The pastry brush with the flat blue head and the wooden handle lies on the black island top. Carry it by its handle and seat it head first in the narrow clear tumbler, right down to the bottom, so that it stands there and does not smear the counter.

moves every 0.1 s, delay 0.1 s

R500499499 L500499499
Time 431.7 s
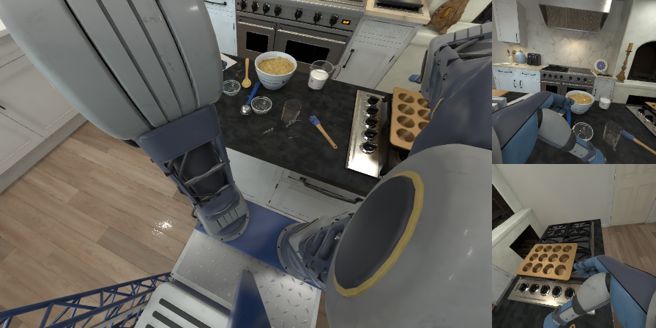C561 R606562331524554580579537451080t513490603i518589604m503590605r489590602e523517242 L480575367584554506501510401081t513510603i518411604m503411605r489410602e478515279

Rm500499500
Ri498500500m500484499r500491501
Ri496500500m500463488r500464495
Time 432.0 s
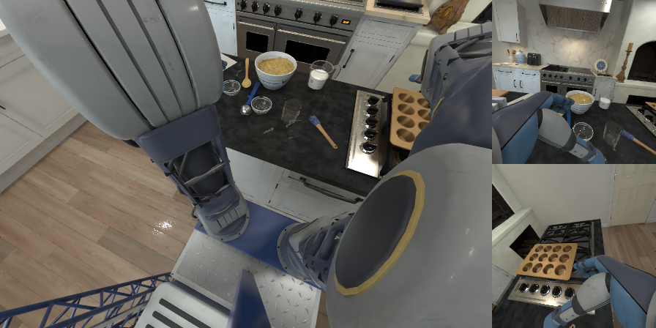C561 R606562331524554580579537451080t513490603i518589604m503588605r489590602e523517242 L480575367584554506501510401081t513510603i518411604m503411605r489410602e478515279

Ri496500500m501454468r502447472
Rm502466464r502458456
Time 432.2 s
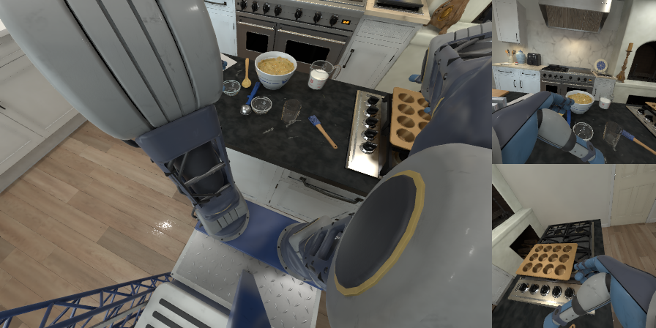C561 R606562331524554580579537451072t513490603i515589604m503560598r489564601e523517242 L480575367584554506501510401081t513510603i518411604m503411605r489410602e478515279

Rm501485474r502482465
Rr501497483
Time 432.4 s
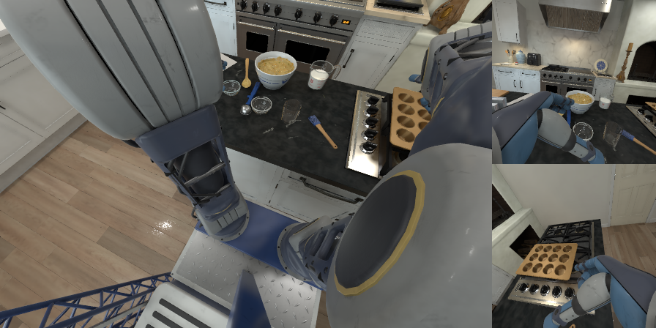C561 R606562331524554580579537451062t513490603i514588604m504540577r491536576e523517242 L480575367584554506501510401081t513510603i518411604m503411605r489410602e478515279

Rm500499494r500499494
Rt500501500i499498500r500500495
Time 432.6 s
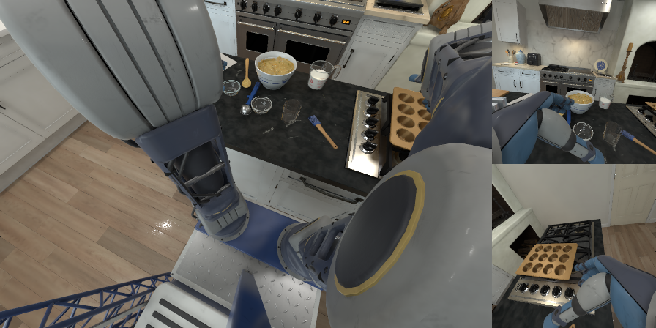C561 R606562331524554580579537451060t513489603i513588604m505536566r492533560e523517242 L480575367584554506501510401081t513510603i518411604m503411605r489410602e478515279

R499503500499498499500t500508501i499491499
R498510503497496499500t500512496i500488492
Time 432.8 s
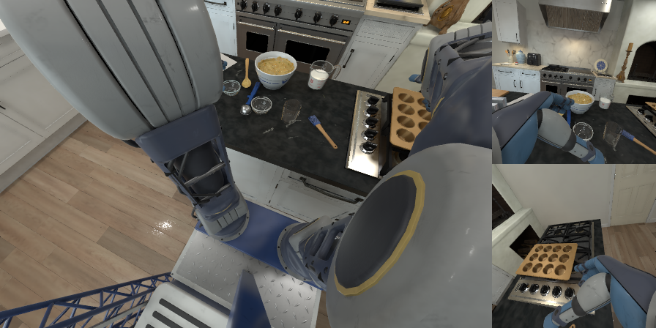C561 R606562331524555580579537451058t513491603i513585605m505536563r492533556e523517242 L480575367584554506501510401081t513510603i518411604m503411605r489410602e478515279

R497518507494493498500t500514490i500489489
R497524510492489496500t500512487i500491488
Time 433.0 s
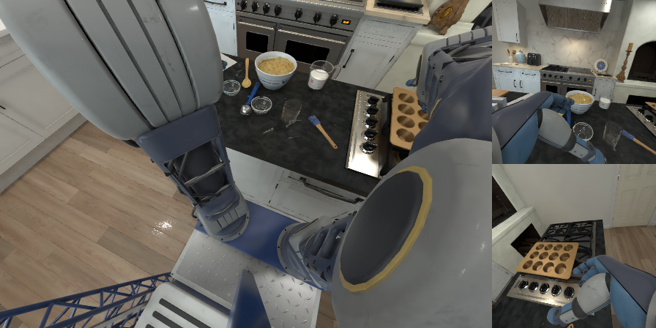C561 R606565332522557579581535453043t513500602i513575601m505536563r491533555e524517243 L480575367584554506501510401081t513510603i518411604m503411605r489410602e478515279

R496528513491487496500t500511490i500490493
R496531513490487496500t500511495i501490497
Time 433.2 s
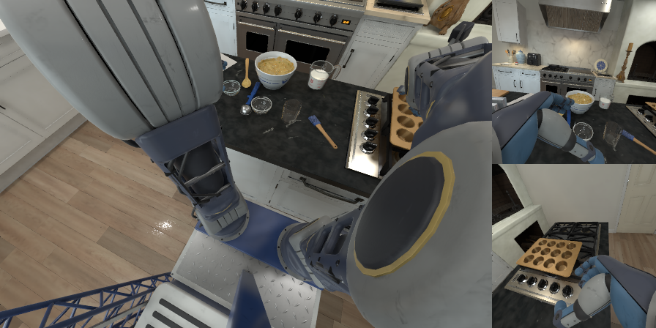C561 R605571335516562577586529459032t513508594i513569593m505536563r492533555e526516245 L480575367584554506501510401081t513510603i518411604m503411605r489410602e478515279

R495533514490486495500t500506499i500499499
R495533515490485495500t501506499i501495499m500500498r500500499
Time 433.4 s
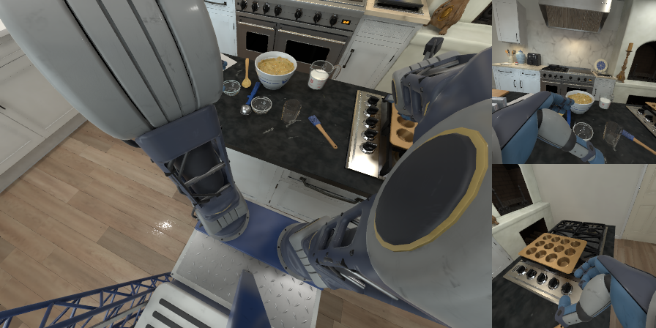C561 R604579338511567573591523466022t513514591i513563592m505536563r492533555e530516248 L480575367584554506501510401081t513510603i518411604m503411605r489410602e478515279

R495533515489485495500t501502500i501497500m500500499r500501500
R495533515489486495500i500497500
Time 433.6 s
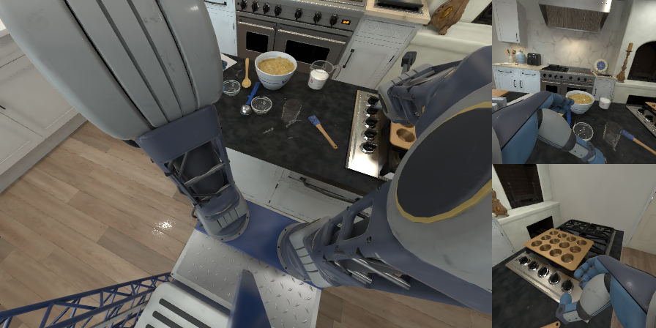C561 R602587342505573568595517475019t514517591i514562591m505536562r491533555e534515251 L480575367584554506501510401081t513510603i518411604m503411605r489410602e478515279

R495533515490486496500r500500501
R495533515490486496500t500505498i501493498m500500499r500500499
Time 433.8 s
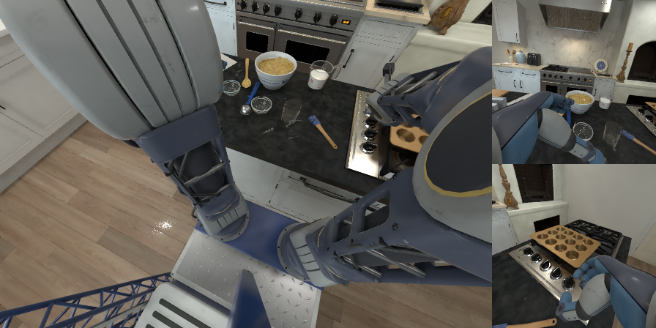C561 R601594345501578562598511484018t514518591i514560591m505536562r491534555e541515255 L480575367584554506501510401081t513510603i518411604m503411605r489410602e478515279

R495533515489486495500t500500499i500499500m500500501r500499500
R495532515489485495500t499500500i500502500
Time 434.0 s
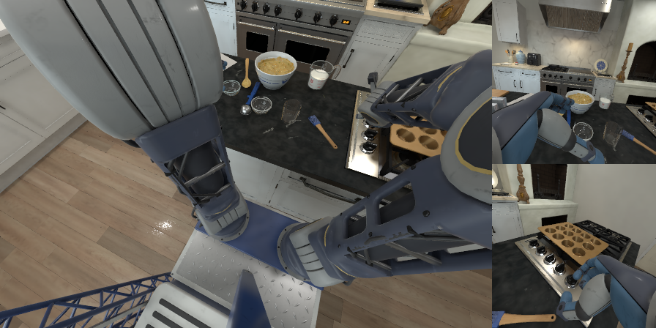C561 R600602349497583556600507494014t514520590i514557590m505536562r492534555e549515259 L480575367584554506501510401081t513510603i518411604m503411605r489410602e478515279

R494532516490485495500t500499501r500500501
R494533516490486495500i500502501
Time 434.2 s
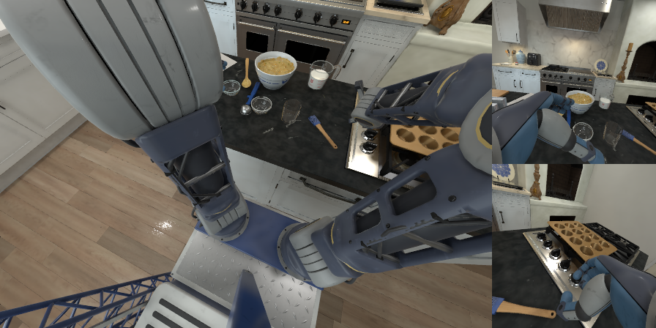C561 R599610352494588548600504506016t514519590i514559591m505536563r492533555e558517264 L480575367584554506501510401081t513510603i518411604m503411605r489410602e478515279

R494533517490486495500
R494532517490486495500
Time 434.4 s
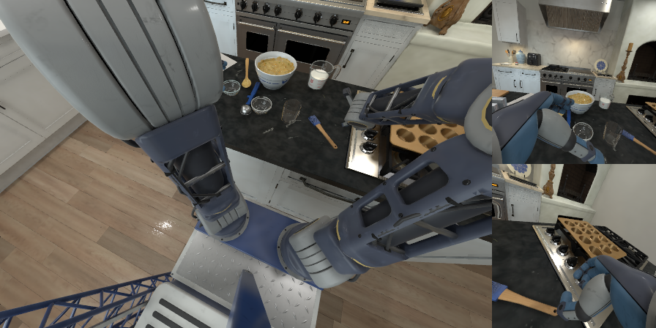C561 R597618356493591540599501516017t514519591i514561592m505536563r492534556e566520269 L480575367584554506501510401081t513510603i518411604m503411605r489410602e478515279

R494533517490487496500
R494534518491488496500
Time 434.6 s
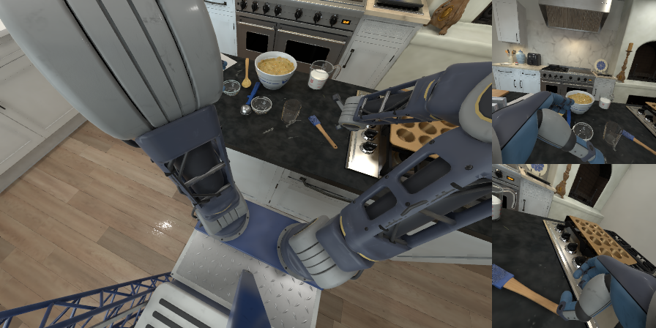C561 R596625359492595532596499527017t514519591i514561592m505536563r492534556e573524276 L480575367584554506501510401081t513510603i518411604m503411605r489410602e478515279

R494531516494491497500
R495525513497496499500
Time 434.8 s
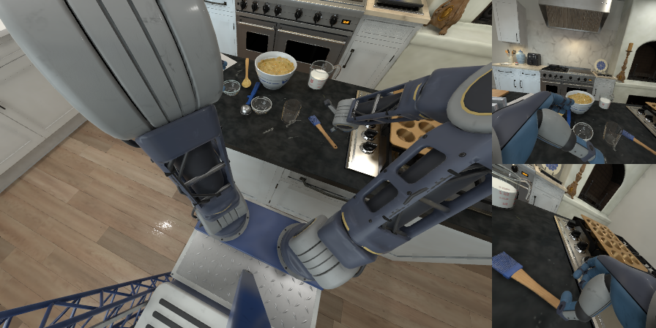C561 R595633363493597525594498535017t514519591i514561592m505536563r492534556e578529283 L480575367584554506501510401081t513510603i518411604m503411605r489410602e478515279

R496516508
R497509504
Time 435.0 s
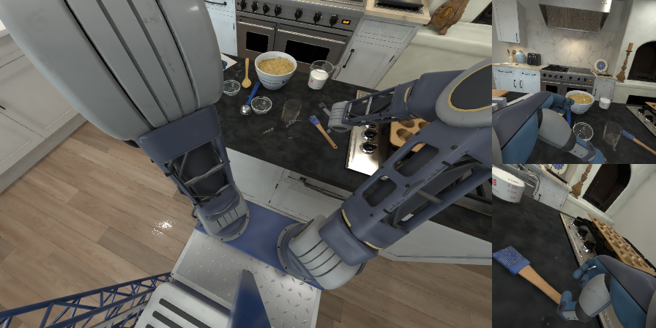C561 R594638366492597523593499537017t514519591i514561592m505536563r492534556e581533288 L480575367584554506501510401081t513510603i518411604m503411605r489410602e478515279

hold
R500500500
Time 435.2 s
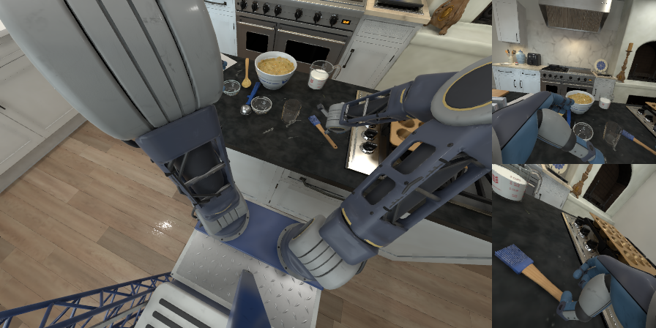C561 R593640367492597523593499537017t514519591i514561592m505536563r492534556e583535290 L480575367584554506501510401081t513510603i518411604m503411605r489410602e478515279

hold
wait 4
R499498498
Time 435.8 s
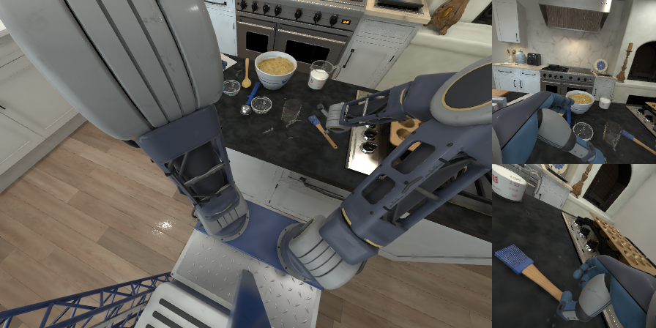C561 R593640367492597523593499537017t514519591i514561592m505536563r492534556e583535291 L480575367584554506501510401081t513510603i518411604m503411605r489410602e478515279

hold
hold
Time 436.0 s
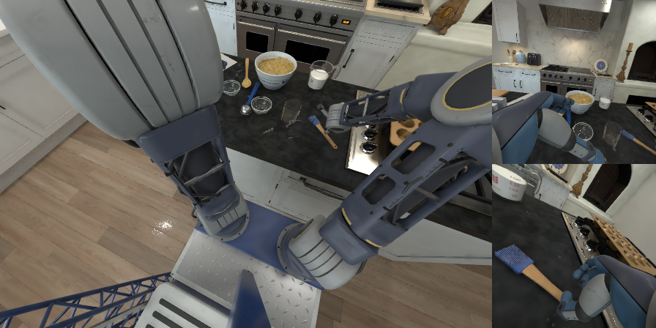C561 R593640367492597523593499537017t514519591i514561592m505536563r492534556e583535291 L480575367584554506501510401081t513510603i518411604m503411605r489410602e478515279

R500500499
R500506499
R499513500
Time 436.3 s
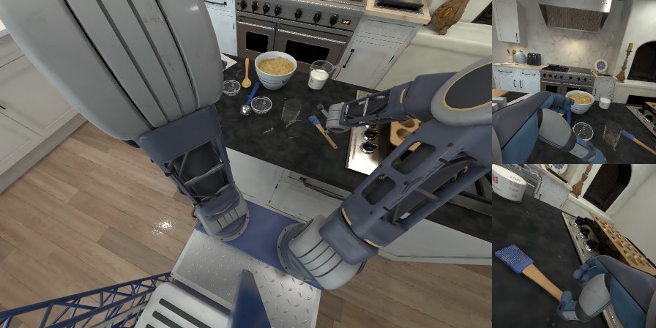C561 R593640367492597523593499537017t514519591i514561592m505536563r492534556e583535290 L480575367584554506501510401081t513510603i518411604m503411605r489410602e478515279

R498518500
R499520500
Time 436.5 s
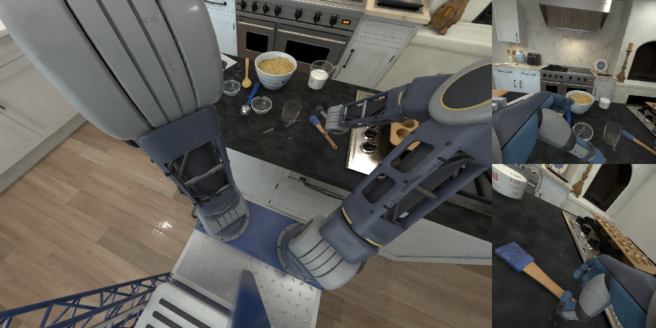C561 R593643367492597523593499537017t514519591i514561592m505536563r492534556e584537292 L480575367584554506501510401081t513510603i518411604m503411605r489410602e478515279

R499518500
R498514500
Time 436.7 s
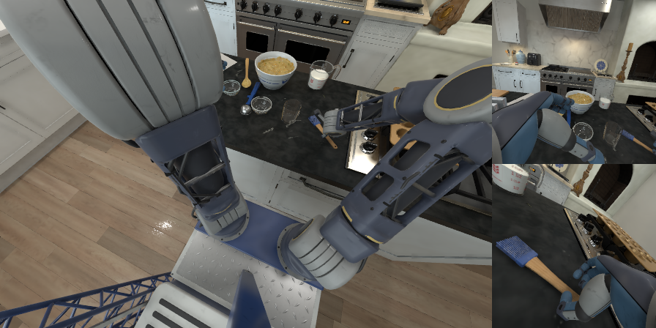C561 R593647367492597523593499537017t514519591i514561592m505536563r492534556e586540295 L480575367584554506501510401081t513510603i518411604m503411605r489410602e478515279

R499508500
R500504499
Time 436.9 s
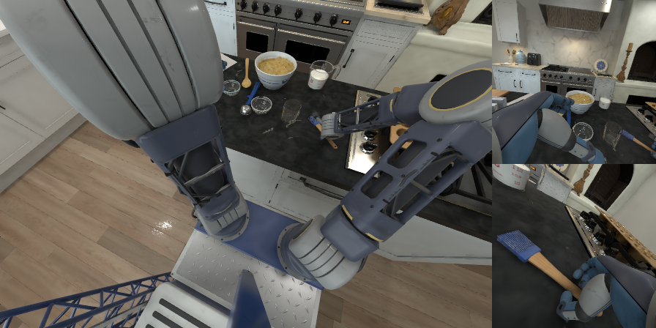C561 R593651367492597523593499537017t514519591i514561592m505536563r492534556e587542297 L480575367584554506501510401081t513510603i518411604m503411605r489410602e478515279

R500501499
hold
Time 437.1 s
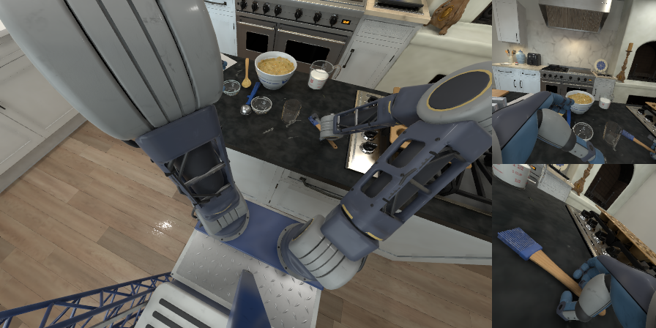C561 R593652367492597523593499537017t514519591i514561592m505536563r492534556e588543298 L480575367584554506501510401081t513510603i518411604m503411605r489410602e478515279

hold
R500501499t500504500i500495500
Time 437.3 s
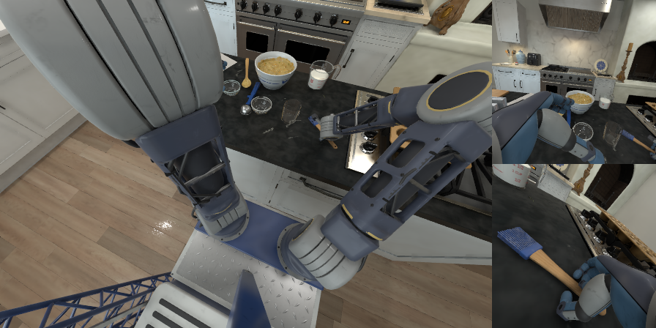C561 R593652367492597523593499537017t514519591i514561592m505536563r492534556e588543298 L480575367584554506501510401081t513510603i518411604m503411605r489410602e478515279

R500502499t500503499i500497499m500500499r500500499
R499502499t500504500i500495500
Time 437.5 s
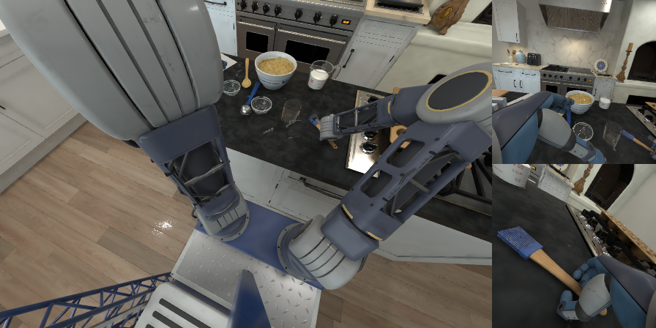C561 R593652367492597523593498537014t514520590i514558592m505536563r491534556e588543298 L480575367584554506501510401081t513510603i518411604m503411605r489410602e478515279

Ri500495500
R500501499
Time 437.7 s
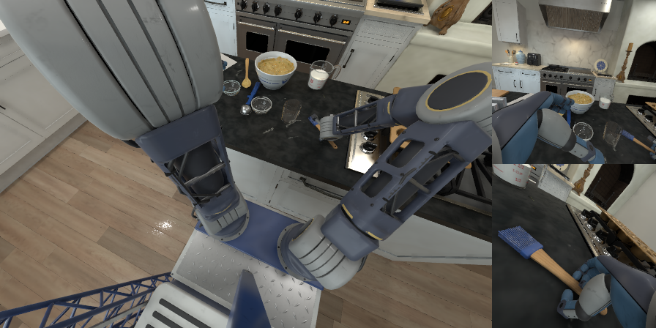C561 R593653367492597523593499537012t514522590i514556592m505536562r492534555e588544298 L480575367584554506501510401081t513510603i518411604m503411605r489410602e478515279

Rt501503500i501495500m500500501
Ri501495500
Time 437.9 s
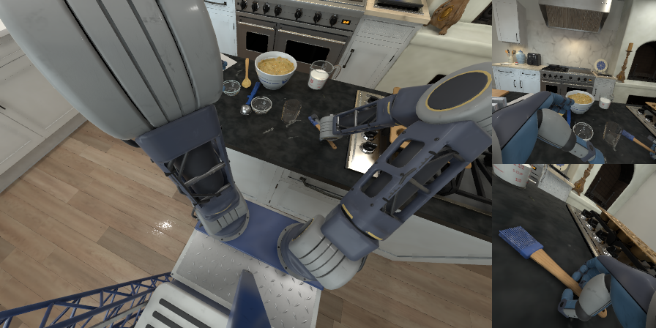C561 R593653367492597523593499537010t514523590i515554592m505536562r492534555e588544298 L480575367584554506501510401081t513510603i518411604m503411605r489410602e478515279

Rt500503500i501495500
Rt500499501i500499500
